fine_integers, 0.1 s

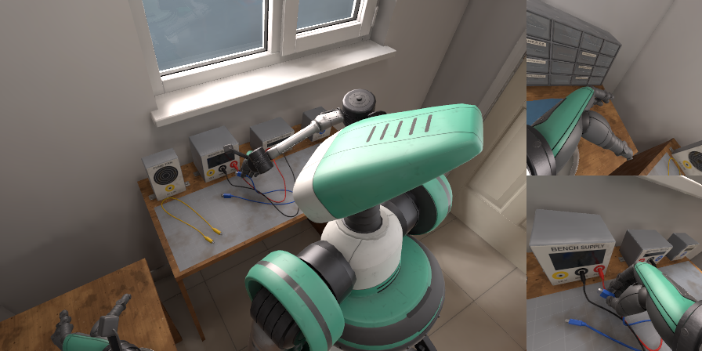R 571 -78 838, 28 21 -94, 61 -79 0, 2, tips 15 37 124, 22 55 126, 3 54 126, -13 48 122, -28 49 109. L 346 484 1005, 80 -38 -46, -41 -91 5, 96, tips 15 12 123, 21 -106 124, 4 -106 125, -13 -107 122, -28 -104 102. Base. Camera -48 397 1648, 51 -47 -73, -67 -75 2
57062,-7778,83848,-28256,-9665,-5104,240,1527,3695,12383,2211,5500,12614,280,5370,12640,-1282,4791,12204,-2789,4919,10940,34567,48395,100524,24336,-4818,14645,9600,1504,1196,12310,2111,-10564,12424,395,-10617,12530,-1256,-10691,12154,-2814,-10437,10222,0,0,0

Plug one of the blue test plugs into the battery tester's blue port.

56592,-10407,84846,-27321,-8031,-4950,24,1825,6413,11170,1980,3790,11890,488,4395,12149,-1252,4726,12146,-2771,4980,10936,34565,48389,100520,24346,-4811,14641,9600,1503,1195,12310,2112,-10562,12425,395,-10616,12531,-1257,-10692,12153,-2815,-10436,10223,-3,2,0
